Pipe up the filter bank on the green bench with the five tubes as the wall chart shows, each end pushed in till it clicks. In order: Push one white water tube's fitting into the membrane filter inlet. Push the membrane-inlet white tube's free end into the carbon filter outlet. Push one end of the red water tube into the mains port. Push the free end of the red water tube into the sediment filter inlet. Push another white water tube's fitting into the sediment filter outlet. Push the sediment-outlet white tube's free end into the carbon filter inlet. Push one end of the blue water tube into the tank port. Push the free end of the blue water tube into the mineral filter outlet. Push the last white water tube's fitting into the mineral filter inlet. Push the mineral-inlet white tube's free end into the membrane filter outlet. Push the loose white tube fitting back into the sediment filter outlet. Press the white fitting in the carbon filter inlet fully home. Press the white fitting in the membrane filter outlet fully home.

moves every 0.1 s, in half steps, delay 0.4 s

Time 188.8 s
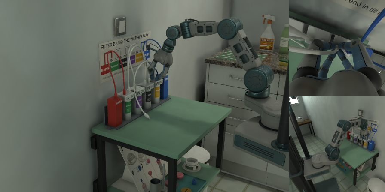C519 R510634713465593509580524554017t500480656i520500656m500516655r484500655e594561672

Rm500506502
R504496500m500507502
R512486500t500500499i501500500
R529476499t500501500m500506502
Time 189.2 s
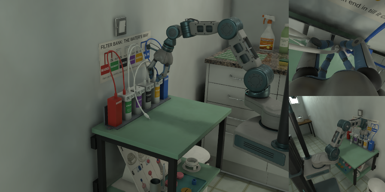C519 R510633713465593509580525554031t500472658i527500658m500522656r474500658e594561672

R549470496i499500500m500499500
R553470473500500496500t500502500m500497499
R544480442502502492500m500496499
R506500413507502488500i499500500
R471518397509502485500i498500500
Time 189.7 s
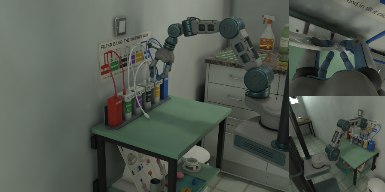C519 R513630713465593509580524554037t500473658i527500658m500529658r474500658e597559671

R453528388510502483500
R451530387510504483500
R453530388510504483500
R450530389510502483500
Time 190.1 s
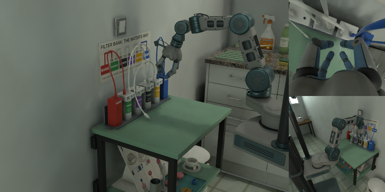C519 R521626702469594512582520554032t500474658i527500658m500526658r475500658e604554663

R453530395511502486500
R458526405510502487500
R470520426508502491500
R478514447505502491500
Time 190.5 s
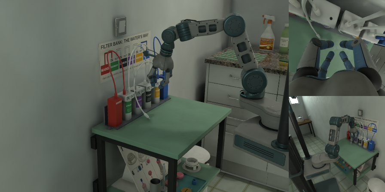C519 R511632679481596519585506553032t500474658i525500658m500525658r475500658e591554651

R489508472
R496504491
hold
hold
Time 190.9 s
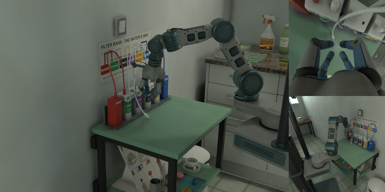C519 R502638659491596526585494552032t500474658i525500658m500525658r475500658e576558638

hold
R501512503502500501500
R500528507503500502500
R498548511505502503500
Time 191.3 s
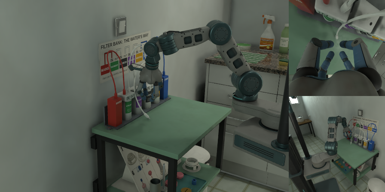C519 R501639655493596527586492551032t500474658i525500658m500525658r475500658e573560635

R499562513507504504500
R500570516506504506500e489522510
R498572520506504506500
R497564521
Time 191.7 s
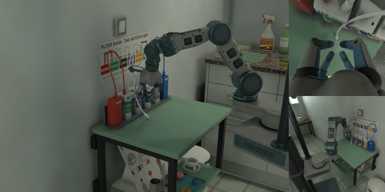C519 R501642656492596528586492551032t500474658i525500658m500525658r475500658e573560635

R493550516
R495534513
R496522511501500503500
R499512506
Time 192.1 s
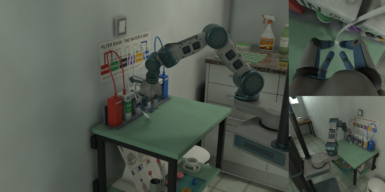C519 R500657660490594533587492548032t500474658i525500658m500525658r475500658e569565636

hold
hold
hold
hold
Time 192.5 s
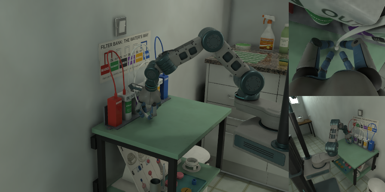C519 R499665663490594534588492548032t500474658i525500658m500525658r475500658e566568638

R500500500t500505500i495500500m500495500r506500500
R500502500498502499500
Rt500505500i495500500m500495500r506500500
Rt500505500i494500500m500495500r506500500
Rt500505500i495500500m500495500r506500500
Rt500505500i494500500m500495500r506500500
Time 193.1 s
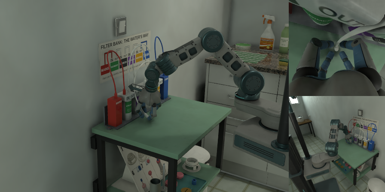C519 R499666663489593534588493548030t500475658i524500658m500525658r475500658e566568638

R500500500t500500499i499500499m500495499r501500499
Rt500502499i496500498m500498499r504500498
Rt500513493i481500489m500483490r519500489
Rt500523487i467500479m500470480r534500478
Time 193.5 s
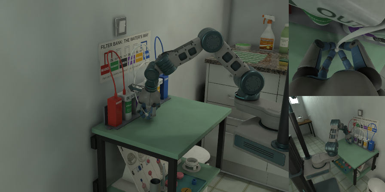C519 R499666663490594533588493547018t500482658i518500658m500518658r482500658e566568638

Rt500528482i459500469m500461470r542500468
Ri461500470r540500469
hold
Rt500525484
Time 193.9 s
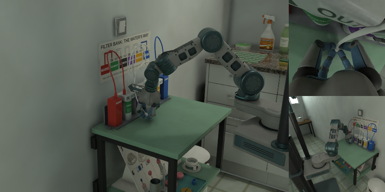C519 R499666663490594533588493547014t500483657i517500658m500516657r484500658e566568638

Ri462500471
hold
R500498500499500502500
R501484498500500504500
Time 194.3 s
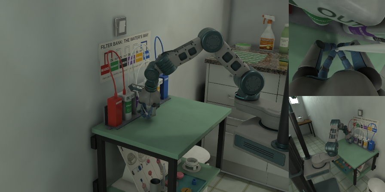C519 R499666663490594533588493547009t500485656i515500657m500514656r486500657e566568638

R503462499500502507500
R506436501500504512500
R509420505500506516500
R512406512499510525500
R516398521499514532500
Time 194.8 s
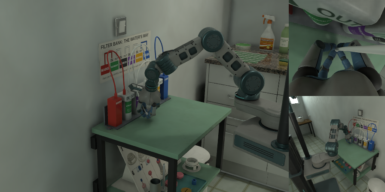C519 R499665663489594533588494547009t500485656i515500657m500514656r486500657e567568638

R520398528498516538500
R516406535496516542500
R499432544495514539500
R482460550495512532500
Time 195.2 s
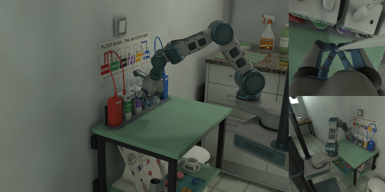C519 R500648664478591534590506543009t500485656i515500657m500514656r486500657e579559640

R473488542498506520500
R473502533498502511500
R484506519
hold
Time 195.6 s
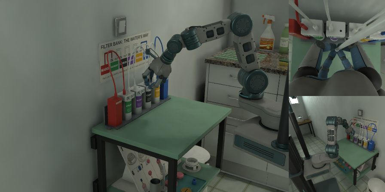C519 R502628672455582536588534532009t500485656i515500657m500514656r486500657e598552645

hold
hold
hold
hold
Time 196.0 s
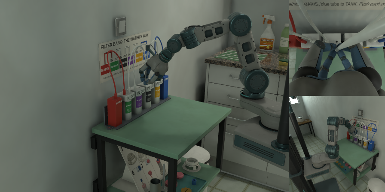C519 R497627679449578535586543528009t500485656i515500657m500514656r486500657e597553648

R489500507498502496500
R475502515495502492500
R466506522493500489500
R467506520493500489500
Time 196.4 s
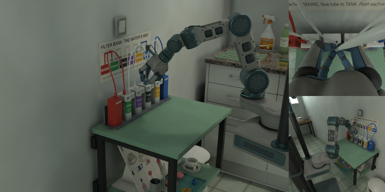C519 R497627679449578535585543529009t500485656i515500657m500514656r486500657e597553648

R477508514
R491514504
R499514502500500500500
R500514500
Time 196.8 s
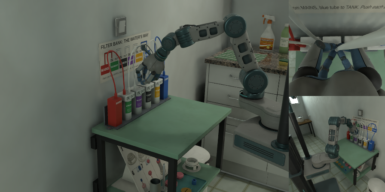C519 R493628681453582533588540527009t500485656i515500657m500514656r486500657e591555649

R500514500
R503514499
R500512500
hold
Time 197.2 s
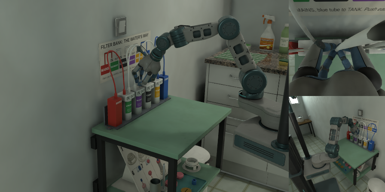C519 R490630683456584532589538526009t500485656i515500657m500514656r486500657e586557650

hold
R500518500499500497500
R500524500
R499524502499500497500
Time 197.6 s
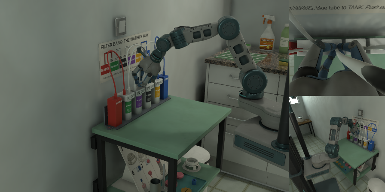C519 R490631683455583532589538525009t500486656i515500657m500514656r487500657e586557650

R500528500499500495500
R499530502497500493500
R499532502497500493500
R499528502495500492500
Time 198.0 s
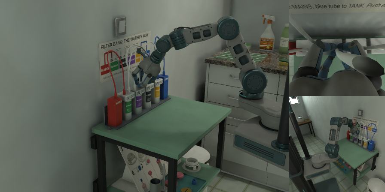C519 R490633683455583532589538525009t500486656i515500657m500513656r487500657e586557650

R499528502496500491500
hold
hold
R499530502499500495500
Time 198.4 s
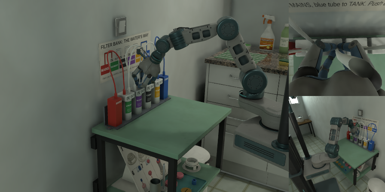C519 R490633683456584531589538525008t500486656i515500657m500513656r488500656e585558650

R499532502494498487500
R499534502490498482500
R499536502492500486500
hold
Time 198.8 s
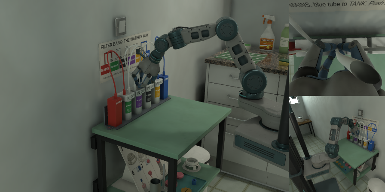C519 R490633683458585530590536524008t500486656i515500657m500513656r488500656e584558650

hold
R502532501
R500516500
R500498500
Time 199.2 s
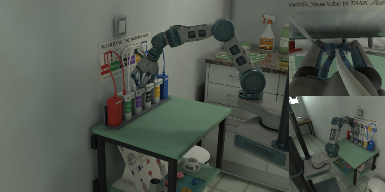C519 R489634684463589526592532523008t500486656i515500657m500513656r488500656e581559651

R500494500
hold
hold
R500500500
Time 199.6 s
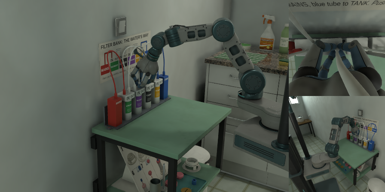C519 R489633684464590526592531523008t500486656i515500657m500513656r488500656e581559651

hold
hold
hold
Rm500464472
R500498500t500518488i469500478m500472479r529500478
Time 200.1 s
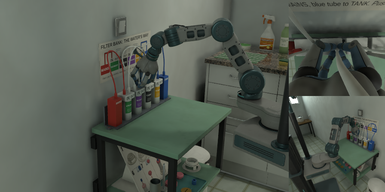C519 R489633684464590526593530523008t500486656i515500657m500513656r487500657e580560651

Rt500501497i491500493m500493494r507500493
R500496500t500487501i511500500m500513501r487500500
Rt500483502i516500501m500517502r482500501
Rt500483503i518500502m500519502r480500502
R501502498499500497500t500487502i510500502m500511502r489500502
Rt500492501i503500500m500507501r493500501
Ri499500500r495500502
Rt500499500m500505501
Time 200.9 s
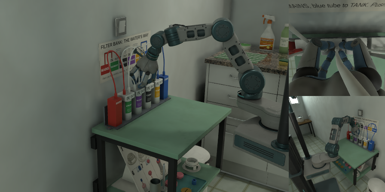C519 R489632684464590526593530523031t500473657i525500657m500524657r476500656e581559651

Rt500501500m500505502r494500502
R505498496t500502500
R511488490t500503500m500505502
R524476475t500503500m500503501r495500502
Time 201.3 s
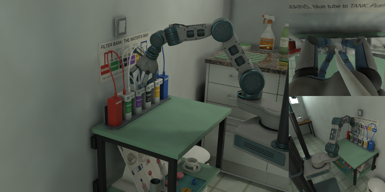C519 R489632684465590526593530523046t500464658i531500657m500529657r471500656e580559651

R543466458t500503500m500498500r501500500
R567462442m500497499r503500499
R586462435503500499500t500502500r504500499
R602468438505502499500
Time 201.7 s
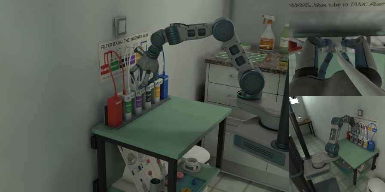C519 R491630682465590525593529523048t500467658i531500658m500533658r466500658e581559650

R613476446505504499500
R619474476508504502500
R626466507513502510500
R624460539518504517500
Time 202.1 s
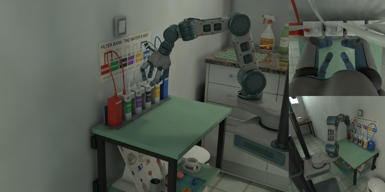C519 R506623670465590527593529523043t500469658i531500658m500531658r468500658e596552646

R509490493501500503500m500499500
R487486478498500511500
hold
hold
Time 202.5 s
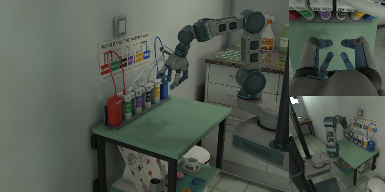C519 R530627668479594527596515523042t500470658i530500658m500531657r469500657e613549646

hold
hold
R498500499
hold
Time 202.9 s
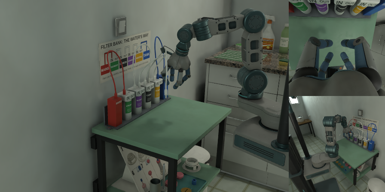C519 R531625667482595526597512523041t500470658i530500658m500530657r469500657e610549645

hold
hold
hold
hold
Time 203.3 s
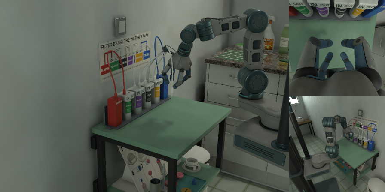C519 R531625667478594527596516523041t500470658i530500658m500530657r469500657e613549646

hold
hold
R502498501
hold
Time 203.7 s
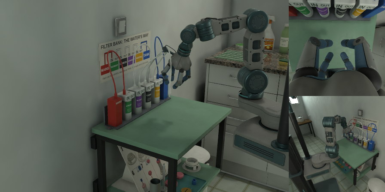C519 R530625667478594527596516523041t500470658i530500658m500530657r469500657e614549646

hold
hold
R500500500
hold
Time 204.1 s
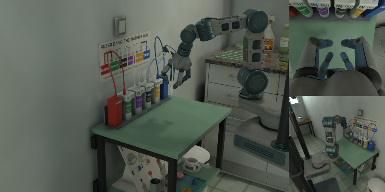C519 R531625667478594527596516523041t500470658i530500658m500530657r469500657e614549646

hold
hold
hold
hold
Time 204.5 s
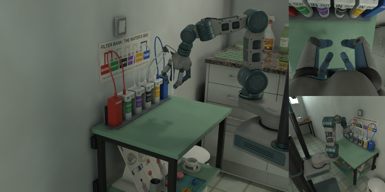C519 R531625667478594527596516523041t500470658i530500658m500530657r469500657e614549646

hold
hold
hold
R500504500501494498500
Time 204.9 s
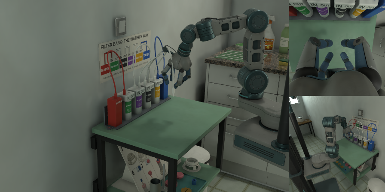C519 R531625667478594527596516523041t500470658i530500658m500530657r469500657e614549646

R499512502500488496500
R501520503500480493500
R499526502499474490500
R499528502498470487500
R498530503498468487500
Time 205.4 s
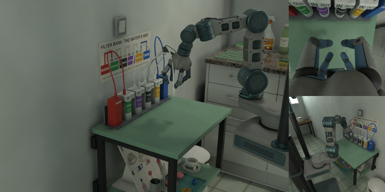C519 R531626667478594527596515525041t500470658i530500658m500530657r469500657e613549646

R498532503498466487500
R498532503498466487500
R496532502497466489500
R497534505494466490500
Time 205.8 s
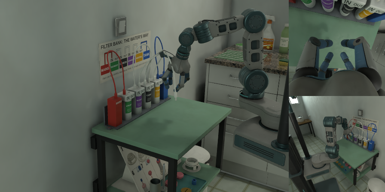C519 R530631667481596522590508542041t500470658i530500658m500530657r469500657e611549647

R497536505494468490500
R494540506496468491500
R493546508496466491500
R492548509493466491500
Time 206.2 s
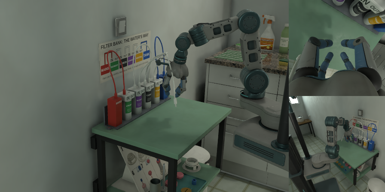C519 R530638668485598517577501564041t500470658i530500658m500530657r469500657e606550649

R491550511495468492500
R490550513495468492500
R489548510494470494500
R491544511496472495500
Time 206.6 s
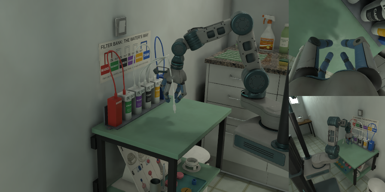C519 R529647669490599510558497581041t500470658i530500658m500530657r469500657e600552651

R493536508495478497500
R494526506497486498500
R498512503498492499500
R500504500
